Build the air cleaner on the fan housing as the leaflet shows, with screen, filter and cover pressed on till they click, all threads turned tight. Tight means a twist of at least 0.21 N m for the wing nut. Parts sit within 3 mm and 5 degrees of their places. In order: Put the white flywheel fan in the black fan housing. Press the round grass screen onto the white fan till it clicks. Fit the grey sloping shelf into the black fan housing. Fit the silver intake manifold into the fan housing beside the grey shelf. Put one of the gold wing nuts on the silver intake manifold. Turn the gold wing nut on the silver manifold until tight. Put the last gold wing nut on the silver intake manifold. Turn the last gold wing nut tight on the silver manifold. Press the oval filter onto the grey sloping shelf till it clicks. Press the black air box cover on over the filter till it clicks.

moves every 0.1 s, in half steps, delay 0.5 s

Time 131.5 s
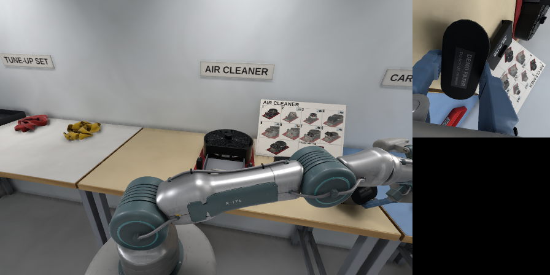C527 R636613386469557576478418553070e561563333

R496498500500502500500
hold
hold
hold
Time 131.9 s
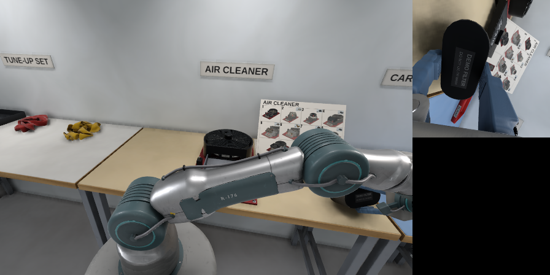C527 R634614383484542589492409541070e556550327

hold
R498496502
R498496504
hold
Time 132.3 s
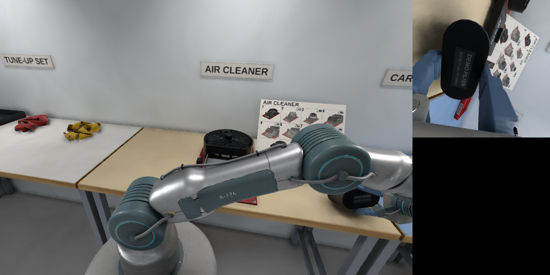C527 R634614383486541590492409540070e556549327

hold
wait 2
R498500500
R498502500
R498504500
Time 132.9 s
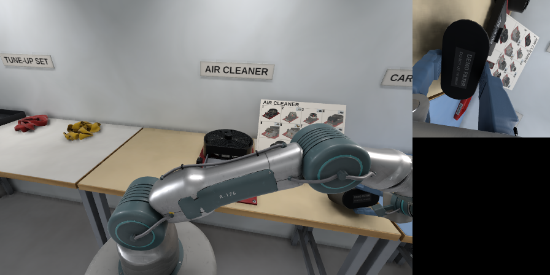C527 R634614383486541590492409540070e556549328

R498506502
R496506502
R498498500
R496496502
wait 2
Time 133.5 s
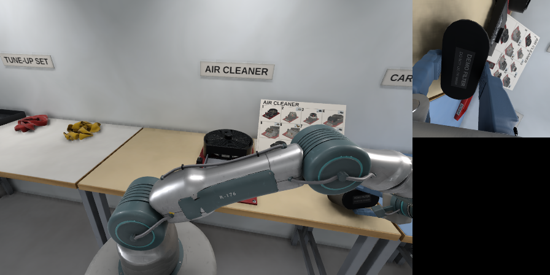C527 R634615383486541590492409540070e556550327

R498498500
hold
R498498500500500500510
R498498500500500500506
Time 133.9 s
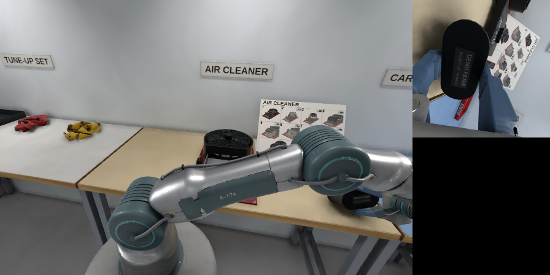C527 R634615383486541590492409540070e556550327

hold
R496498502
R496496502
hold
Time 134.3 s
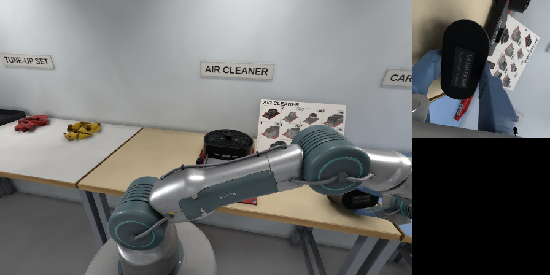C527 R634615383486541590493409540070e556550328

hold
R498498494
R499498486
R501496476
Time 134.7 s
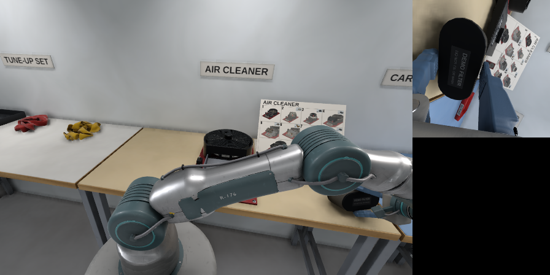C527 R634615383486541590493409540076e556550328

R502496474
R502494474498500500500
R501492476494500500500
R501484482482500497500
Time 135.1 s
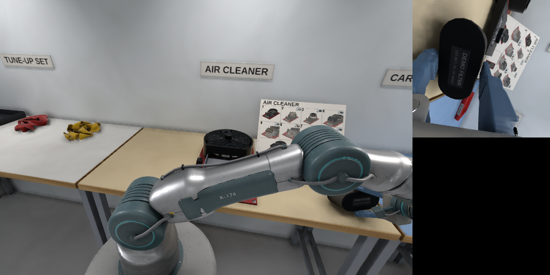C527 R634615382486541590493409540076e556550327

R498478494468500494511
R496476508458500494500
R495482518454502493500
R494492526452502493500
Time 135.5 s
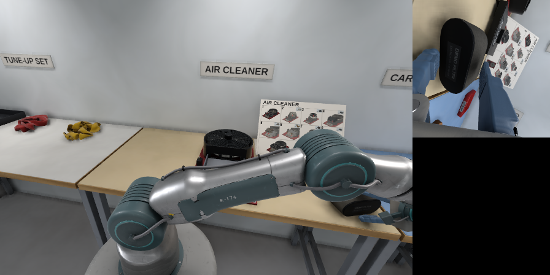C527 R635615377486542590493409541076e556551325

R492498536452500493500
R492500540454500491500
R492500540454500491500
R492500534460502494500
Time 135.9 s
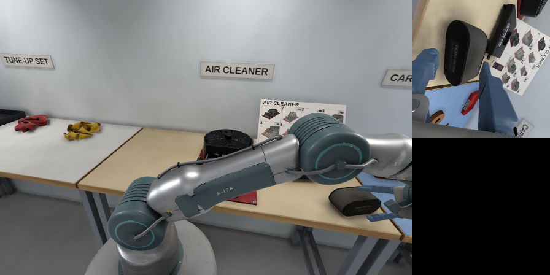C527 R635611376488565575490424564087e551541329

R494500526470502496500
R495500512484500497500
R496498504494500498500
hold
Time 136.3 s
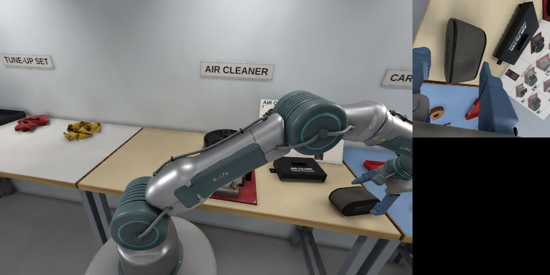C527 R634612383492585553487447584087e548536338

hold
hold
hold
hold
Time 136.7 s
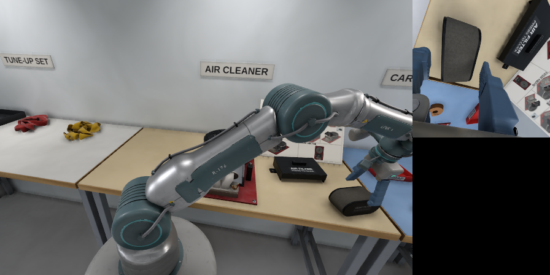C527 R633612388495593536487464592087e545533347

R498500498
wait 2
R496498498
hold
R498498500
R500504502500498500500
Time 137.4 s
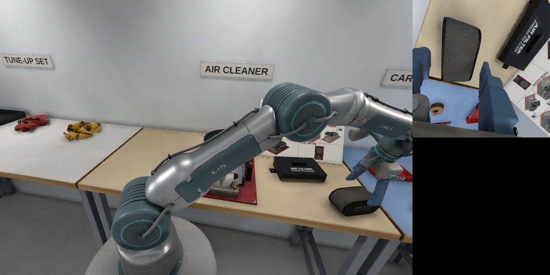C527 R633612387495593536487464592087e545533346

R498512504
R498518502500498500500
R498522500
R498524498
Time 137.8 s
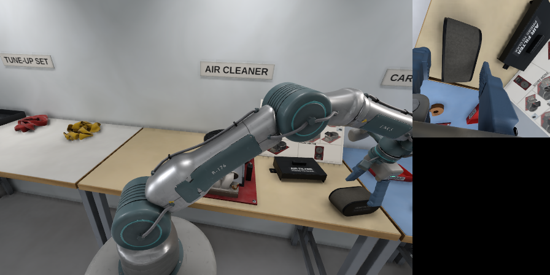C527 R633612387495593536487464592087e545533346

R498522498
R498512496
R498504494
hold
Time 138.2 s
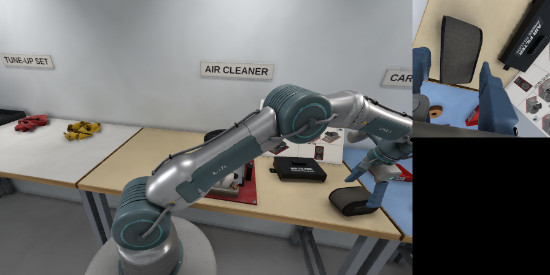C527 R633615388494593536486464592087e546535347

hold
R498498498500500500460
R498498498500500500460
R498498498500500500460
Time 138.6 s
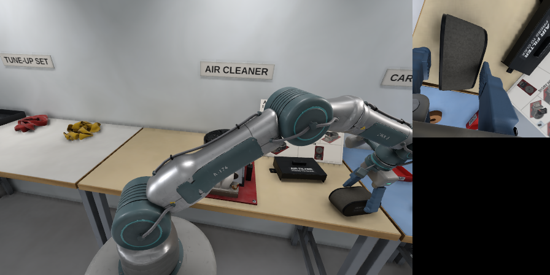C527 R633620387494593536486464592087e546536347

R498498498500500500460
R498498500500500500490
R498498500500500500490
R498498500500500500490
hold
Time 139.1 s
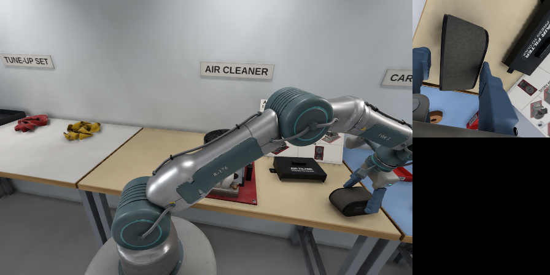C527 R633620387494593536486464592076e547536347

hold
R498490500
R498480500
R498460500
R498440498
R498440498
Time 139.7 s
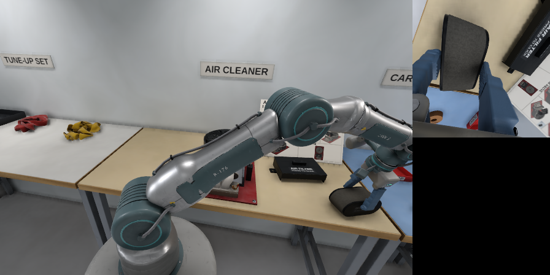C527 R633620387494593536486464592072e547536347

R496458498
R498478500
R498490500
hold
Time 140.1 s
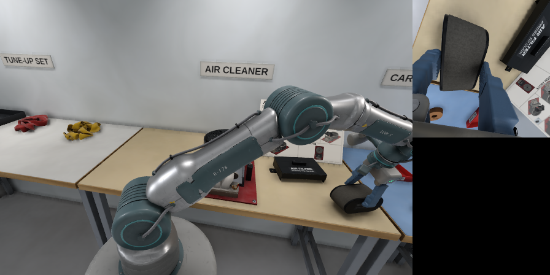C527 R633615387494593536486464592072e546535346

hold
R498480500
R496460500500496500500
R488432501498490498500
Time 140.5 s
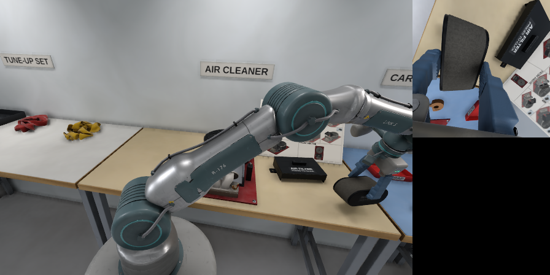C527 R633607387494593536486464592072e545533346

R474414502498480498500
R447416507496460496500
R421440511496442496500
R405468516494432494500
R399486516494428494500
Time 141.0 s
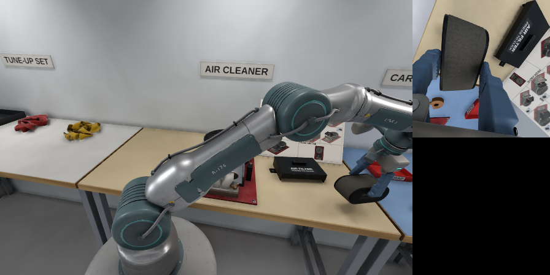C527 R633604387494593536485464592072e544533346

R399496514494426494500
R399498514494426494500
R399498514494428494500
R401496514494428494500
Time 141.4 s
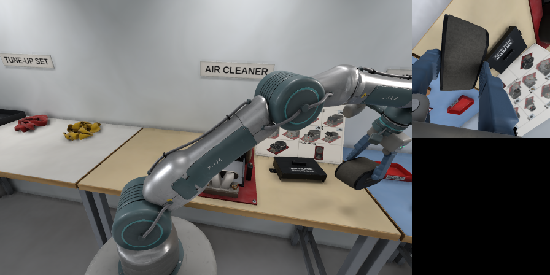C527 R621588389486594530454467583072e536523348

R403496512494428494500
R403498512494428494500
R401498514496430494500
R399496514498430494500
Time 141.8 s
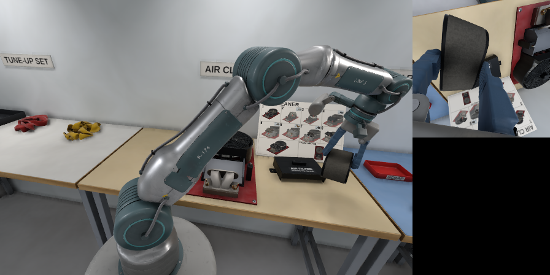C527 R600587393479596517416474548072e522512352

R397496516500432494500
R395496516504432494500
R393496518506434496500
R393496518506434496500
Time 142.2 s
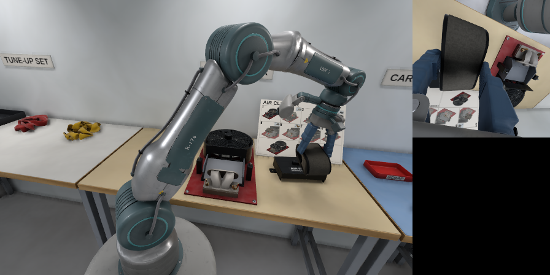C527 R583588396479598503402479506072e512505354

R395496518506434496500
R395496518506434496500
R397500518506434494500
R399510518506436496500
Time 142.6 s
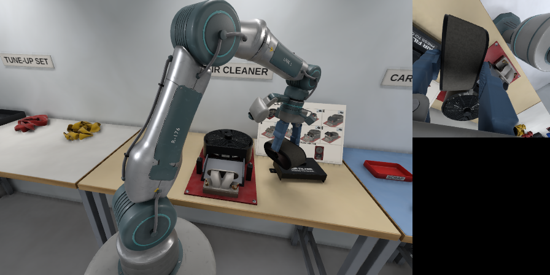C527 R558588400486599494414485451072e491496351

R415526515506448496500
R437544510504462498500
R462558506502476500500
R480562503502488500500
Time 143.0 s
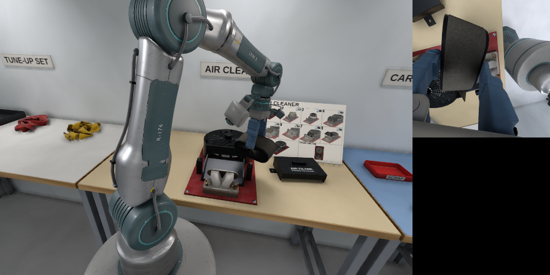C527 R539588404493599492442489419072e479493347

R492554500502496500500
R496540498
R498520496
hold
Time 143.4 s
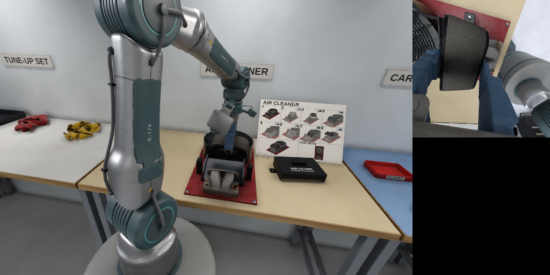C527 R520595408499600494480494402072e471491343

hold
hold
hold
hold
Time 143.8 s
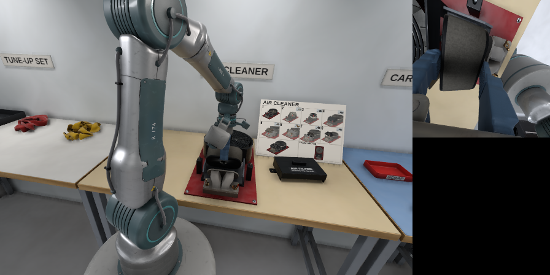C527 R519606409499600494483494402072e474492346

R500496498
hold
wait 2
R498498496
R500502496
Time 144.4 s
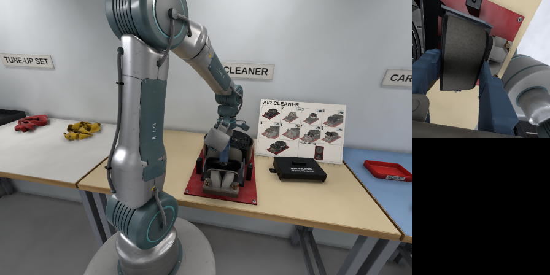C527 R519606409499600494483494402072e474492346

R500506496
R500508498502500500500
R498508498
R498506496
R498506496
R500506496
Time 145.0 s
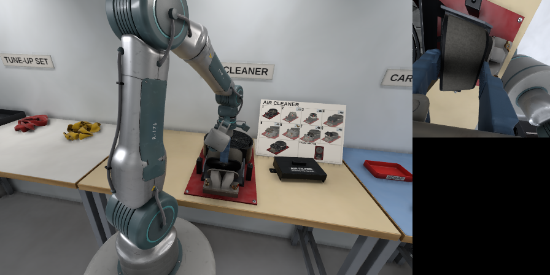C527 R519607408499600494483494402072e474492346

R500508496502500498500
R500508496
R498506496
R498506498
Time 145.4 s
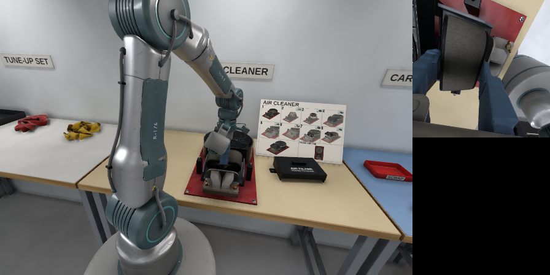C527 R519609408499600495483495402072e474492347

R498506496
R498504492
R497500488
R497500486
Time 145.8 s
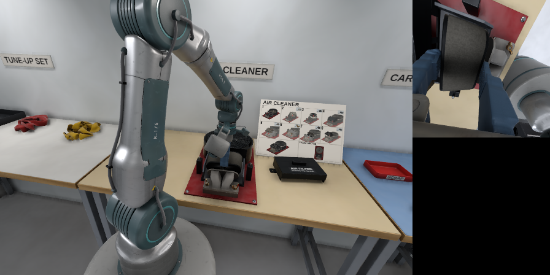C527 R519612408500600496483496402072e475492347

R497500486
R497500488
R497500488
R497500488
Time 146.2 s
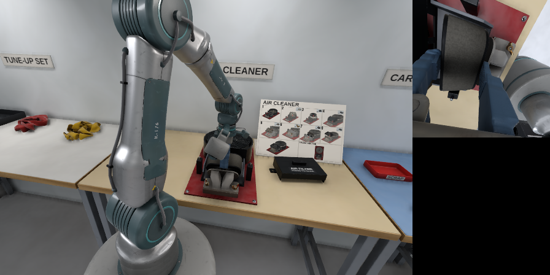C527 R519613407500600496483496402072e475492347

R497500488
R497502484
R497502482
R495504478
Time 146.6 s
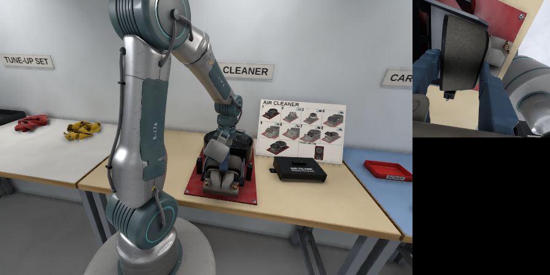C527 R518614404500600496483496402072e474492346

R496506474
R494508470
R494508466
R492508461
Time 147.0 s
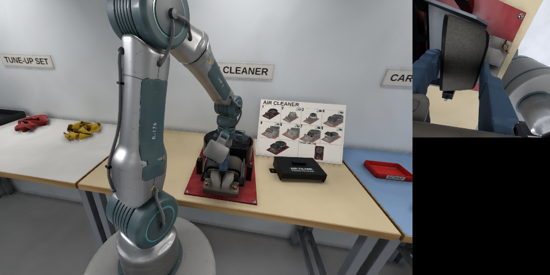C527 R518614404500600496483496402073e474492346

R498494494496500500500
hold
hold
hold
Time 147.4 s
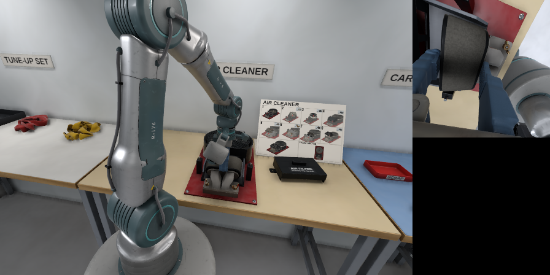C527 R518614404500600498483498401073e473491344

hold
hold
R500496496496500502500
R500498502
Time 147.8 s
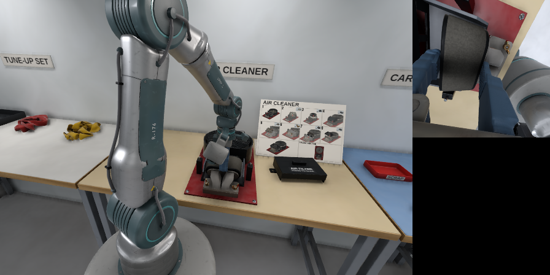C527 R518614404500600497483497402073e473492345

hold
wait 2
R500500502496500502510
R498500500
R498500496
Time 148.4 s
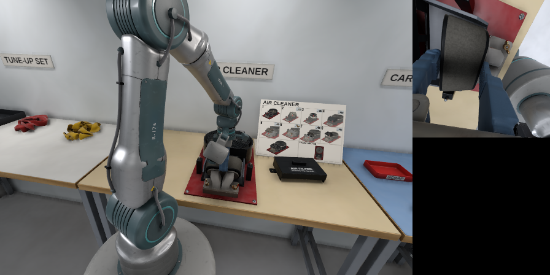C527 R518614404500600497483497402073e474492346

R498500494
hold
hold
hold
hold
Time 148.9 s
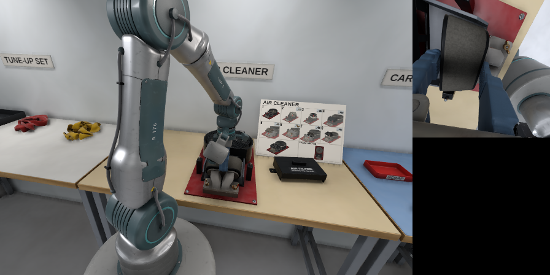C527 R518615404500600496483496402083e474492346

R498480496502500498500
R498460496502500498493
R500432496504500498500
R510420499502506500500
R545440511500524502500
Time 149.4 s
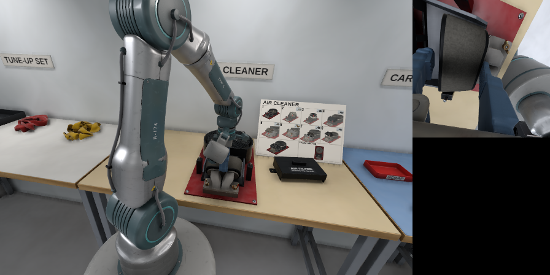C527 R518615404499600495483495402083e475492347

R583474525498542502500
R606496534496552504500
R608498534496556504500
R606500532498556502500
